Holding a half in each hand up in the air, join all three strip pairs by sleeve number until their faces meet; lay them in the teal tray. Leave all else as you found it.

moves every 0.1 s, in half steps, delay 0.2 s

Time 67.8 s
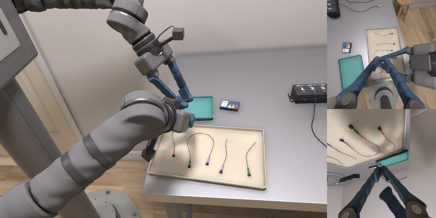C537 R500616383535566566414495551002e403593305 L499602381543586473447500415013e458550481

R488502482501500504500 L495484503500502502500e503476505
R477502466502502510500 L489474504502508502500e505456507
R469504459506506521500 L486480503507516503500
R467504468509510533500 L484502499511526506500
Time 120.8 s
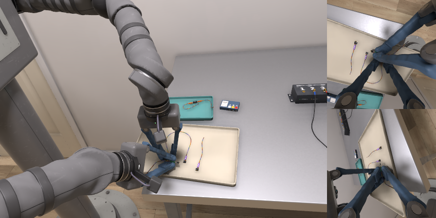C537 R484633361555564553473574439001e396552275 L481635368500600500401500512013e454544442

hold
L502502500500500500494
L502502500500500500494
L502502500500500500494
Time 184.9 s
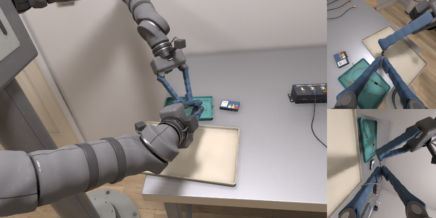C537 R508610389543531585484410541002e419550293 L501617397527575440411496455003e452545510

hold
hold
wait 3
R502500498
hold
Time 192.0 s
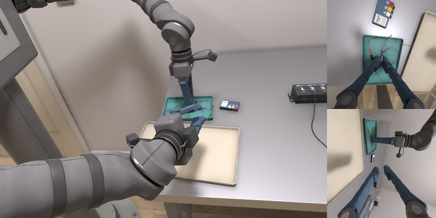C537 R506603372542531586484410540016e412543284 L503634419504599485475486404014e457541494

L498472502
L499444506
L502416522
L504398540
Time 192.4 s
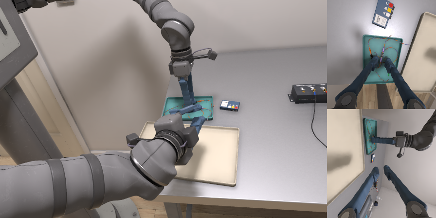C537 R506603372542531586484410540016e412543284 L503632419504599485475486404032e457540494

L507392564
L509396578
L510408580
L508422572
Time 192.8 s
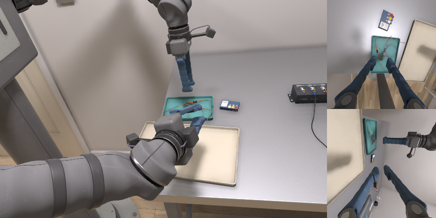C537 R506603372542531586484410540016e412543284 L504616426505599484475486404032e456531501

L505450548
L503474524
hold
hold
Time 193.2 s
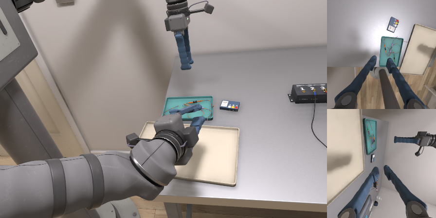C537 R506603372542531586484410540016e412543284 L505604437505599484475486404032e451523511

hold
L480508480502500498518
L459518457501500494500
L433528432500500492500
L421532420500500490500
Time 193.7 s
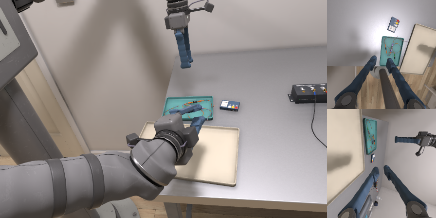C537 R506603372542531586484410540016e412543284 L505603437504599485475486404032e451523511

L413534413500502488500
L411534410502502487500
L411534410502502487500
L411534410500500488500
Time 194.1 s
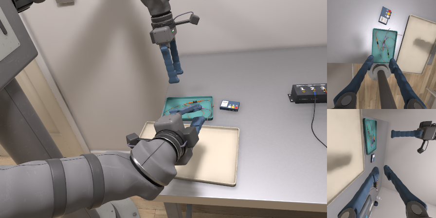C537 R506603372542531586484410540016e412543284 L491609423511598485474489404050e454524506

L411536410500500488500
L411536410500500488500
L410534408500502488500e521514402
L411534410500502488500
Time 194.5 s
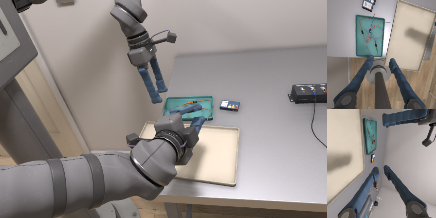C537 R506603372542531586484410540016e412543284 L478614410517598486473491404050e456526498

L411536412500502488500
L416538415501502485500
L434546434501500484500
L456554454502502479500
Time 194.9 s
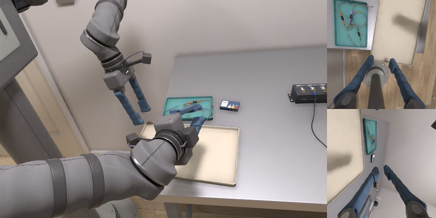C537 R506603372542531586484410540016e412543284 L462621392525596486472494404050e460530476

L479560478500502480500
L492556489500502480500
L499538496
L500520498500500492500
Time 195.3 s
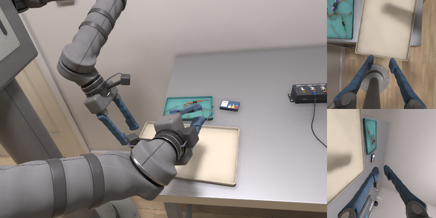C537 R506603372542531586484410540016e412543284 L455629385534593487471498404050e460534465

hold
hold
hold
L508500498
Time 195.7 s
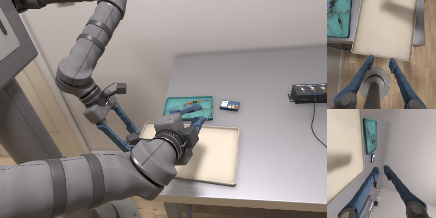C537 R506603372542531586484410540016e412543284 L455634385540591487470500404050e459537461

L517500495
L529500492
L537500489
L544500487
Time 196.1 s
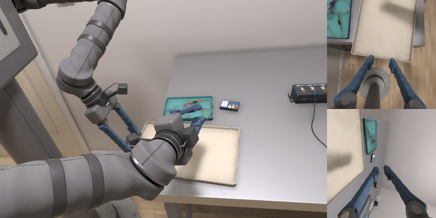C537 R506603372542531586484410540016e412543284 L456634384540591487470500404050e459537461

L548500484e500496500
L552500484
L552500484
L552500484
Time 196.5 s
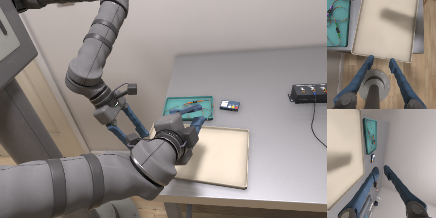C537 R506603372542531585484410540016e412543284 L463634382540591488470500404050e459537461

L548500486
L535500489
hold
hold
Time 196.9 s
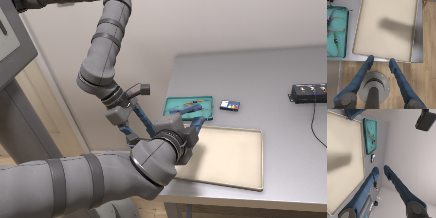C537 R506603372542531585484410540016e412543284 L472634379540591488470500405050e459537461

hold
hold
L495480503
L489456504
L487424505
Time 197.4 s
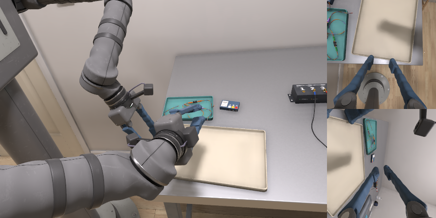C537 R506603372542531586484410540016e412543284 L473633379540591488470500404050e459537461

L489404504
L493390504
L494386501
L494394501
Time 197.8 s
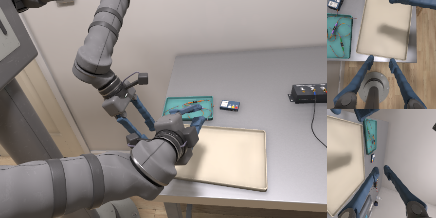C537 R506603372542531586484410540016e412543284 L471623380540591487470500405050e459530463

L496410501
L496442501
L498470500
hold
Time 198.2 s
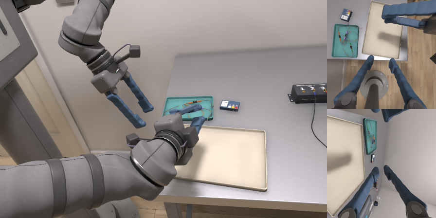C537 R506603372542531586484410540016e412543284 L470605380540591487470500405050e459519466

hold
hold
hold
hold
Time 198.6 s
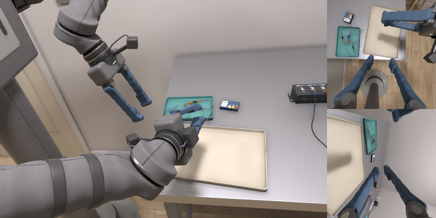C537 R506603372542531586484410540016e412543284 L470602380540591487470500404050e458516466

hold
hold
hold
hold
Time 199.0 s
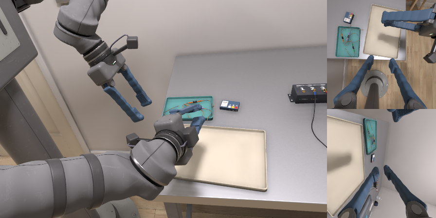C537 R506603372542531586484410540016e412543284 L470602380540591487470500404050e458516466

hold
hold
